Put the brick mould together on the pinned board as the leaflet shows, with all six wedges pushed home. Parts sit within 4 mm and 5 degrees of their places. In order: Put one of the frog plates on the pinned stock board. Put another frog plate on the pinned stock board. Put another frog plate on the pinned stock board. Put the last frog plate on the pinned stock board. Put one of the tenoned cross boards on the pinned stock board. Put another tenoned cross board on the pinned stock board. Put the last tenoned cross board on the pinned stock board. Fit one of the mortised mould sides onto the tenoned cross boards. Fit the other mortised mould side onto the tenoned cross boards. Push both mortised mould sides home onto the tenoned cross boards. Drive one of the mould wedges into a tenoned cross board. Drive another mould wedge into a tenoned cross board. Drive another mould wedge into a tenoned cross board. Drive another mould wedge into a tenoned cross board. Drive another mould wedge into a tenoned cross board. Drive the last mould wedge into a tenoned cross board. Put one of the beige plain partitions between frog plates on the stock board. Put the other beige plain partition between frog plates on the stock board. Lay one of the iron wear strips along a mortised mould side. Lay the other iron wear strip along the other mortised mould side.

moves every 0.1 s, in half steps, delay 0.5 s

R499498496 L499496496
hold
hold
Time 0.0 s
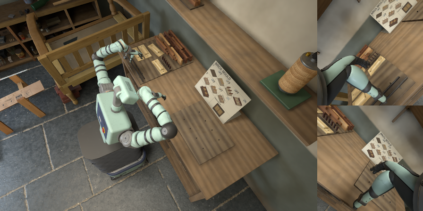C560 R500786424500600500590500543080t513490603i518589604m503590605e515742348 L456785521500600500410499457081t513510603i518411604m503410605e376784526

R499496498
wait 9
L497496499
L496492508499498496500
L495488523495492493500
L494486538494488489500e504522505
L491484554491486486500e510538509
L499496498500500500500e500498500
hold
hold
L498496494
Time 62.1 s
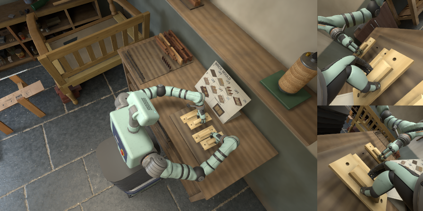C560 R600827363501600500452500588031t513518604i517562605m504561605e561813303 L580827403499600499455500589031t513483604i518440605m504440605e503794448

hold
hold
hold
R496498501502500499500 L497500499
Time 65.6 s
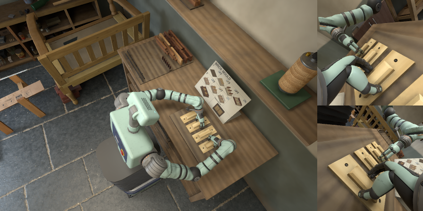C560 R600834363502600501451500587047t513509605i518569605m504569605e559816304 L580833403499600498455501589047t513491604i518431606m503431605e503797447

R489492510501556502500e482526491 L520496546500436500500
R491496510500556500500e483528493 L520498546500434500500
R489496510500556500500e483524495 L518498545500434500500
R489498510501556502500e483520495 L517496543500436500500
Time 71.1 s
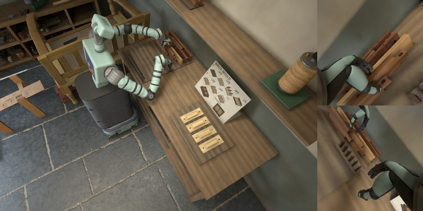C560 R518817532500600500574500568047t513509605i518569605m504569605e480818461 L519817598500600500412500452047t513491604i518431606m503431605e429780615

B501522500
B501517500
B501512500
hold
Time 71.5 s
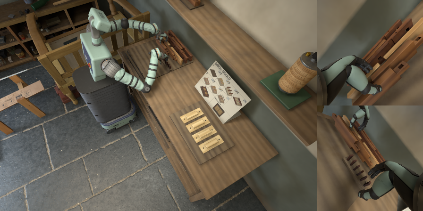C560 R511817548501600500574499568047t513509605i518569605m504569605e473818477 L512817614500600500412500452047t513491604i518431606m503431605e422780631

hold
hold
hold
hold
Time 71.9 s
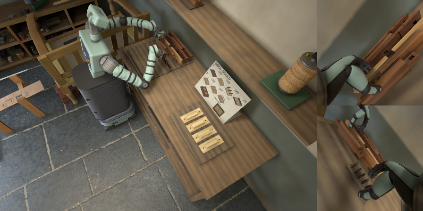C560 R507817556501600500574500568047t513509605i518569605m504569605e469818484 L509817621501600500412500452047t513491604i518431606m503431605e419780638

hold
L496508501t500495500i500503500m500503500
L496520501t500494500i500505500m500505500
L496520501
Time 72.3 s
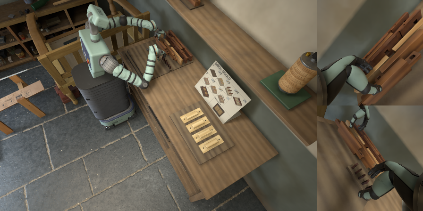C560 R508817555500600500574499568047t513509605i518569605m504569605e469818484 L509817620500600500412500452047t513491604i518431606m503431605e419780638

L498516501t500496500m500501500
Lt500499500m500501500
Lt500495499i500504499m500502499
Lt500501500i500501500m500501500
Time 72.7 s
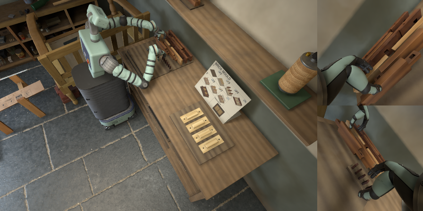C560 R508817555500600500574499568047t513509605i518569605m504569605e469818484 L509820621500600500412500452042t513488604i518433606m503433605e419781638

Lt500501500
Li500498500
hold
hold
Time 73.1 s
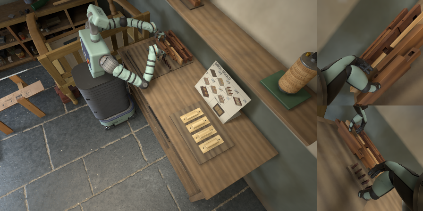C560 R508817555500600500574499568047t513509605i518569605m504569605e469818484 L509822621500600500412500452034t513483604i518438605m503436605e418782638

L496516501503500501500
L495534504
L496534501
L496526501
L496514501
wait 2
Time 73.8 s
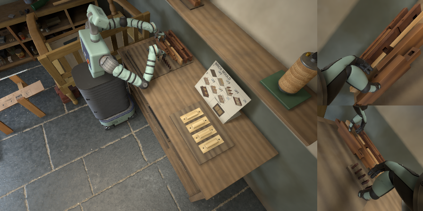C560 R508817555500600500574499568047t513509605i518569605m504569605e469818484 L509825621500600501412500452036t513485604i518436605m503436605e418784637

L497496499t500497500i500502500m500503500
Lt500495500i500504500m500505500
Li500504500
Lt500496500i500504500m500505500
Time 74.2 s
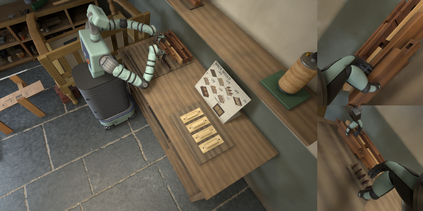C560 R508817555500600500574499568047t513509605i518569605m504569605e469818484 L509830622500600501412500452036t513485604i518436605m503436605e418786637

Lt500496500i500504500m500505500
Lt500496500i500504500m500505500
Lt500496500i500504500m500505500
Lt500496500i500504500m500505500
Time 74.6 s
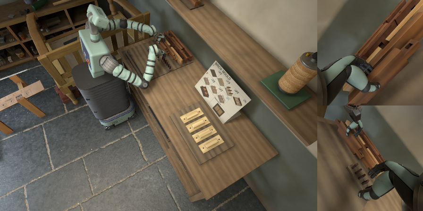C560 R508817555500600500574499568047t513509605i518569605m504569605e469818484 L509830621500600501412500452031t513482604i518439605m503439605e418786637

Lt500498500i500504500m500505500
Lt500501500i500504500m500500499
Li500504500m500499499
Lt500498500i499500500m500502500
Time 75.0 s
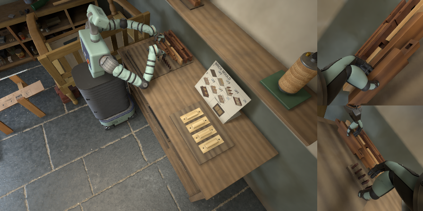C560 R508817555500600500574499568047t513509605i518569605m504569605e469818484 L509830621500600501412500452021t513478604i518443605m503445605e418786637

Lt500492498i500502499m500503499
Lt501488497i500504498m500505499
Lt501488497i500505498
hold
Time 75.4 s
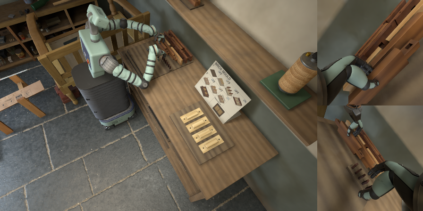C560 R508817555500600500574499568047t513509605i518569605m504569605e469818484 L509830621500600501412500452018t513478605i518447605m503447605e418786637

Lt501490498
hold
hold
R505496521500504500500t500506500i500495501m500495500 L496464501
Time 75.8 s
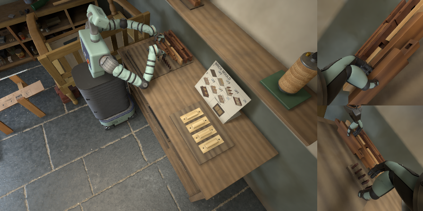C560 R508817555500600500574499568047t513509605i518569605m504569605e469818484 L509830621500600501412500452016t513476604i518448605m503448605e418786637

R515496548500506500500 L496428501
R520496569500510500500t500501500i500498500m500498500 L492400503500504500500
R522496581500512500500t500506499i500497499m500498499 L480388505500510500500
R525496589499512498500t500501500i500498500m500499500 L444412522500528500500e460468561
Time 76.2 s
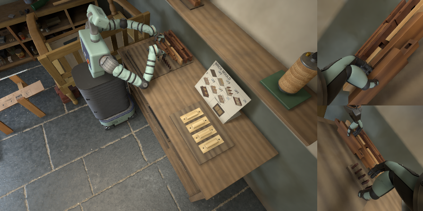C560 R508817555500600500574499568047t513509605i518569605m504569605e469818484 L509830621500600501412500452016t513476605i518448605m503448605e418786637

R528496592501514497500t500506499i500495499m500497499 L408448539498548501500e423494595
R527496594501514497500t501510498i500492499m500496499 L388474550498558501500e399512599
R527494594501512497500t500499500i500501500m499500500 L384486551500562500500
R526494586501512497500i500503501 L383488548501562502500
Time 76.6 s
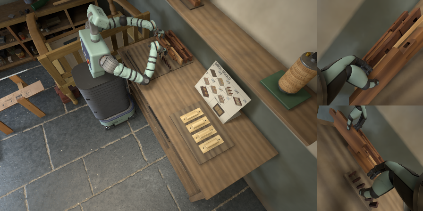C560 R513817569499600500578501562039t513514605i518565605m504565605e472814497 L507811622500600501411500455016t513476605i518447605m503448605e418778640

R525498576501512497500m500502501 L386490544499560503500t499491497m501505498
R523502564502510499500 L399490540499556503500
R517508549502508499500 L415492534501548502500
R510518528 L435494525501536502500
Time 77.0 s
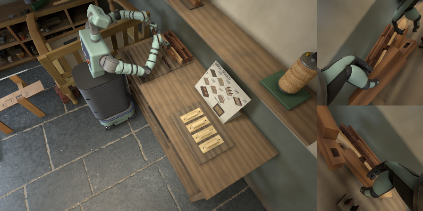C560 R519817589500600500584501554026t513521603i517559604m504562604e474807516 L486804632501600501400501494016t513476605i518447605m503448605e397778661

R503522509 L453494517499526503500
R501514497 L473494507499516503500
hold
hold
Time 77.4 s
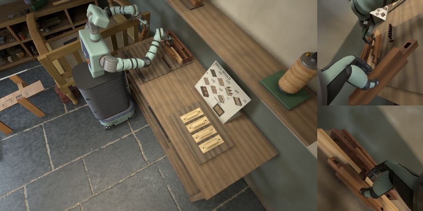C560 R524818604499600499588501548035t513515604i518563606m504564605e472797529 L464803641501600501406501535016t513476604i518447605m504448605e375779671

hold
hold
hold
hold
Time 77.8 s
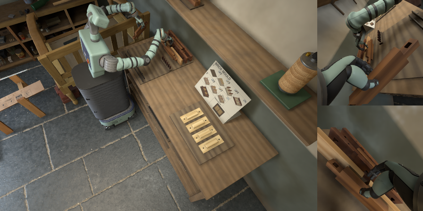C560 R525822606500600500588500547036t513515604i518563606m504564605e472797530 L457802643501600501412500547016t513476604i518448605m504448605e370779672

R497496492 L501498496
hold
hold
L499494496
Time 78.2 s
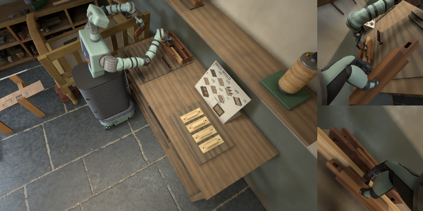C560 R525822606500600500588500547036t513515604i518563606m504564605e472797530 L457803643500600500411500547016t513476604i518448605m504448605e370779672

R499496496
R499500496
R501516496
R501532496502502499500
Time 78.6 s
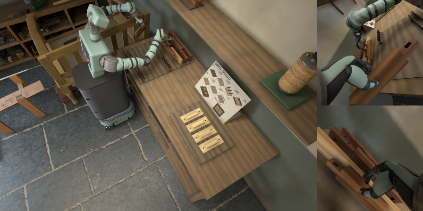C560 R525822605500600500588500547036t513515604i518563606m504564605e472798530 L458803643500600500411500547016t513476604i518448605m504448605e370779672

R499532496
R497526497
R497514497
hold
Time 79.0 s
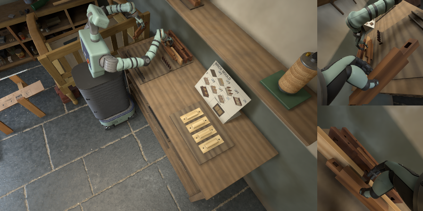C560 R525824605500600500588500547036t513515604i518563606m504564605e472798529 L458803643500600500411500547016t513476604i518448605m504448605e370779672

hold
hold
Rt500505500i500494500m500495500
hold
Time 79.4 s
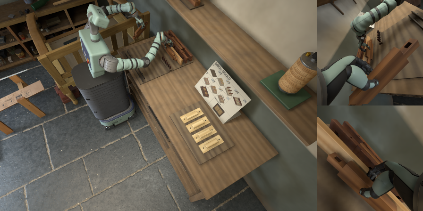C560 R525830605500600501589500546036t513515604i518563606m504564605e471801529 L458803643500600500411500547016t513476604i518448605m504448605e370779672

Rt500505500i500494500m500495500
Rt500504500i500494500m500495500 Lt501491498m500506497
Rt500504500i500494500m500495500
Rt500504500i500494500m500495500
Rt500504500i500494500m500495500
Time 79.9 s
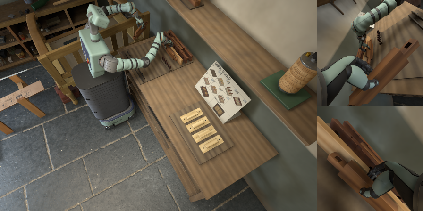C560 R525830605500600501589500547029t513518604i518559606m504561605e471801529 L458803643500600500411500547016t513476604i518448605m504448605e370779672

Rt500502500i500499500m500495500
Rt500499500i500499499m500495500
Rt500506499i500493498m500498499
Rt501517495i499487496m500496498
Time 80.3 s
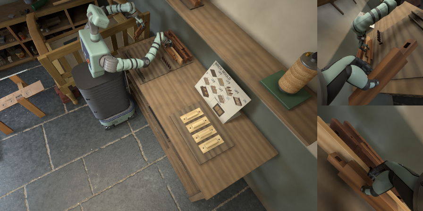C560 R525830605500600501589500547019t513522604i518553606m504555605e471801529 L458803643500600500411500547016t513476605i518448605m504449605e370779672

Rt503528490i499482493m500493496
Rt503529488i499481492m500492496
Rm500491496
hold
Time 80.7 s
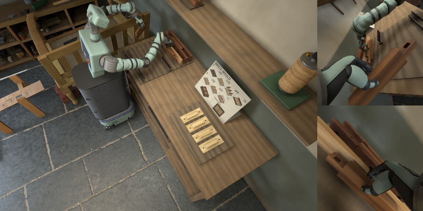C560 R525830605500600501589500547017t513521605i518552605m504552606e471801529 L458803643500600500411500547016t514476605i518448605m504449605e370779672

Ri498480491
hold
R499482496
R499456496
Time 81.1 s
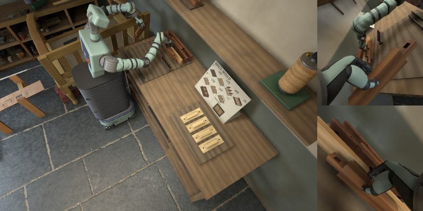C560 R525830605500600501589500547014t513524604i518550606m503551605e471801529 L458803643500600500411500547016t514476605i518448605m504449605e370779672

R497436499 Lt499490497i500504499
R497426497
R497426497
R499428496t505529488i493483492
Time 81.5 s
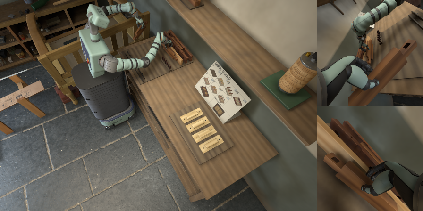C560 R525829605500600501589500546014t514523605i523549605m503551605e471801529 L458803643500600500411500547016t514476605i518448605m504449605e370779672

R499432496
R499440496
R497458497
R497478497
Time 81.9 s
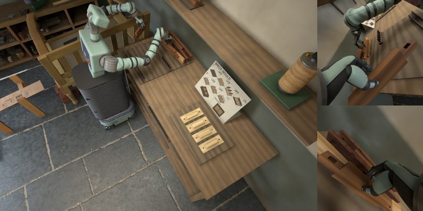C560 R525815605500600501589500546014t512523605i524548605m503552606e472795531 L458803643500600500411500547016t513476604i518448605m504448605e370779672

Rt502529488m501495498
hold
hold
Rt500529488
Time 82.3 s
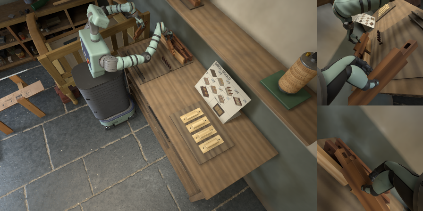C560 R525803605500600501589500547013t515523604i513550605m503549604e473789533 L458803643500600500411500547016t513476604i518448605m504448605e370779672

hold
hold
R492496477499484498500t499529488 L502494493500506500500
R485496459499466496500e517528452 L507492489500512500500
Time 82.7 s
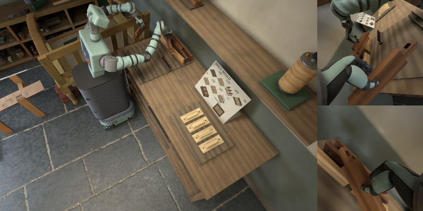C560 R525803605500600501589500547013t516524604i513550605m504549605e473789533 L458803643500600500411500547016t513476604i518448605m504448605e370779672

R482498443498452494500 L512488485502516499500
R479498435498442494500t499528488m500494497 L515486482502518499500
R476498432499438496500 L515488482500522500500
R474500431497438497500 L517486481500526500500
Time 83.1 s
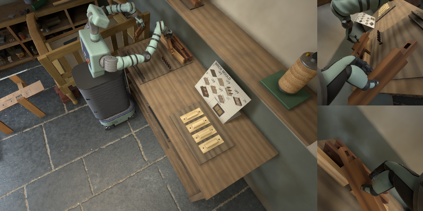C560 R525803604501600501586499551013t515524604i513550605m504549605e474791531 L458803643500600500412500548016t513476604i518448605m504448605e370779672

R475500430496438495500 L519486481500526500500
R476498432498438494500 L519486481500526500500
R476498432499436496500 L517486481500526500500
R475498430497436497500 L515486482500524500500
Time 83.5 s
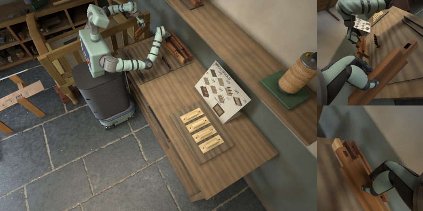C560 R521803591505600501559497581014t513524604i513550606m503550605e477799516 L461801640500600500420500560016t513476604i518448605m504448605e376780670

R475498430498438494500 L516486484502522499500
R476498432498438494500e500502464 L514488486502520499500
R476500432496438495500 L511490488500518500500
R477500436497440497500 L509490488500518500500
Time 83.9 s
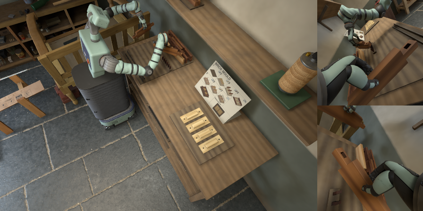C560 R516804577509600502515496599014t511524604i513551606m503551605e478803503 L466799636500600500434500575016t513476604i518448605m504448605e385779667

R479498442499446496500 L507490489500514500500
R482498449499452496500i503479491 L507490489500512500500
R484496461497462499500 L506492492500510500500
R487496470497474499500 L504494494500508500500
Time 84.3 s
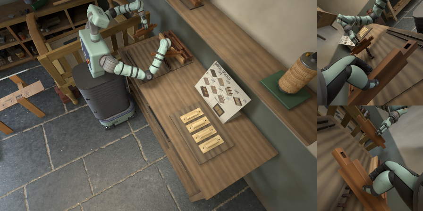C560 R511805562512599505469499595014t511524604i513551606m503551605e479804493 L469797633500600500447500585016t513476604i518448605m504448605e391778664

R492496484499486498500i500481492m500491496 L499494498
L497494499
hold
hold
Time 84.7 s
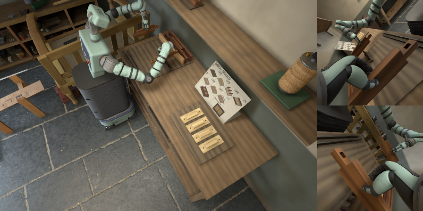C560 R508805552512599509438501578014t510524604i517550606m504552605e480800485 L471796631500600500455500590016t513476604i518448605m504448605e396777662

Rt506527489
hold
hold
hold
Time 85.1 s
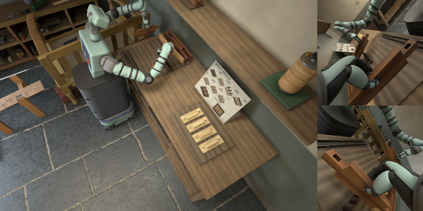C560 R507806550512599509433501574014t509525604i518550606m503552606e480799483 L472796631500600500457500590016t513476604i518448605m504448605e397777661

hold
R496496501t506527489 L496496501
hold
L496494499
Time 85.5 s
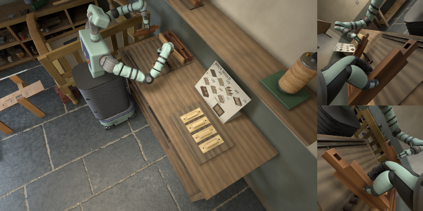C560 R507806550512599509433501574014t509524604i518550606m503552606e480799483 L472796631500600500457500590016t513476604i518448605m504448605e397777661

L496494499
Rt506528489m501490495
hold
B500497500
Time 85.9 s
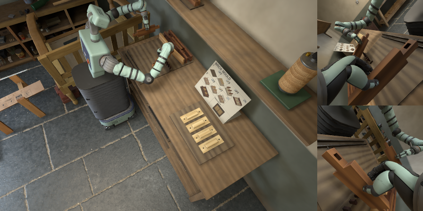C560 R507806550512599509433501574014t510524604i518550606m503552606e480799484 L472796631500600500457500590016t513476604i518448605m504448605e396777661

B500492500
B499487500
R500496494t506528488 B499482500
B498476500
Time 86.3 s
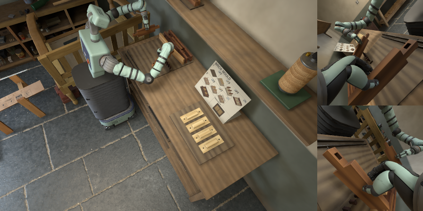C560 R507806550512599509433501574014t511524604i518550606m504552605e480799484 L472796632500600500457500590016t513476604i518448605m504448605e396777661

B498471500
B498466500
B498461500
B497457500
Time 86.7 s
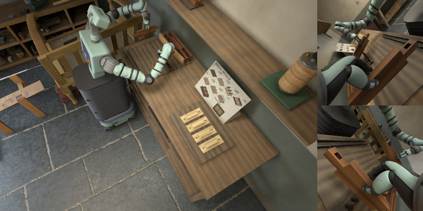C560 R509806546512599509433502574014t512524604i518550606m504552605e482799479 L474796627500600500457500590016t513476604i518448605m504448605e399777657

B497453500
B497449499
B497445499
B496442500
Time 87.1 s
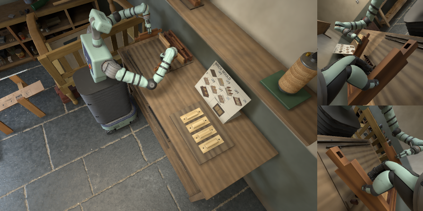C560 R515805532512599509433502574014t513524604i518550606m504552605e488799465 L480796614500600500457500590016t513476604i518448605m504448605e405777643

B496438500
B496435500
B496434500
B496432500
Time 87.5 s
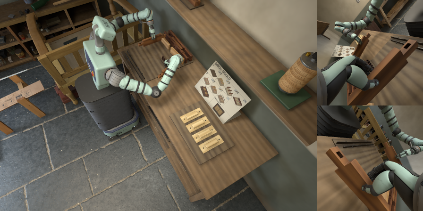C560 R524805511512599509433502574014t513524604i518550606m504551605e498799445 L489796593500600500457500590016t513476604i518448605m504448605e414777623

B496429500
B496428500
B495428499
Rt506528488 B495427499
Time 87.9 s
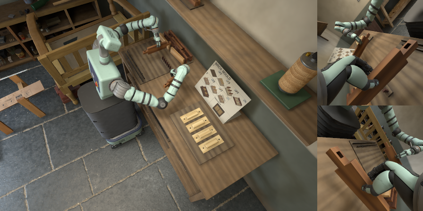C560 R536806485512599509433501574014t513524604i518550606m504551605e509799419 L501796567500600500457500590016t513476604i518448605m504448605e426777597

B496427500
B496428500
B495428500
Rm500493497 B495429500
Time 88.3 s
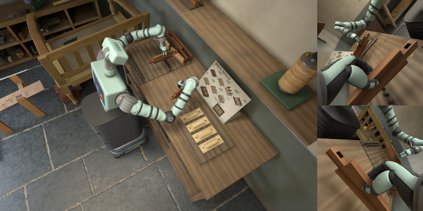C560 R550806457512599509433501574014t513524604i518550606m504551605e523799390 L515796538500600500457500590016t513476604i518448605m504448605e440777568

B496431500
B496433499
B496435499
Rt502528488i498480491 B496438500
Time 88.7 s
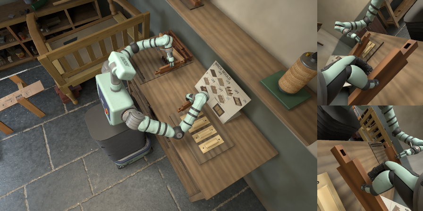C560 R563806427512599509433501574014t516524604i518550606m504550605e536799361 L528796509500600500457500590016t513476604i518448605m504448605e453777539

Lm500505499 B497441500
B497445500
B497448500
B497452500
